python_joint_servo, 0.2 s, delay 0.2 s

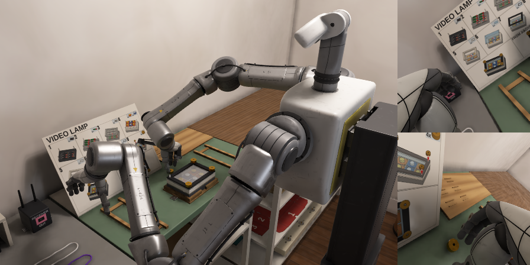R joints 94 8 -109 60 -96 87 -40, 624 18 47, 0 -2 -100, 37 -93 2, 38, tips 14 24 134, 26 78 136, 7 78 135, -11 44 71. L joints 9 46 6 128 42 -93 25, 541 440 162, 0 -1 -100, -100 0 0, 104, tips 7 24 126, 25 -126 126, 7 -126 127, -11 -127 123. Torso joints 796. Base. Camera -246 914 830, 56 -70 -45, -78 -63 1
right.servo_j([1.643, 0.146, -1.911, 1.046, -1.669, 1.518, -0.705])
right.gripper.move(0.038)
right.move_thumb(0.014, 0.024, 0.134)
right.move_index(0.026, 0.078, 0.136)
right.move_middle(0.007, 0.078, 0.135)
right.move_ring(-0.011, 0.044, 0.071)
left.servo_j([0.157, 0.808, 0.100, 2.227, 0.727, -1.622, 0.437])
left.gripper.move(0.104)
left.move_thumb(0.007, 0.024, 0.126)
left.move_index(0.025, -0.126, 0.126)
left.move_middle(0.007, -0.126, 0.127)
left.move_ring(-0.011, -0.127, 0.123)
torso.move(0.796)
base.move(0.000, 0.000, 0.000)

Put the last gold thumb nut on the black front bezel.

right.servo_j([1.611, 0.151, -1.928, 1.015, -1.693, 1.481, -0.719])
right.gripper.move(0.028)
right.move_thumb(0.015, 0.028, 0.134)
right.move_index(0.026, 0.070, 0.136)
right.move_middle(0.007, 0.073, 0.135)
left.move_thumb(0.007, 0.023, 0.126)
left.move_ring(-0.011, -0.126, 0.123)
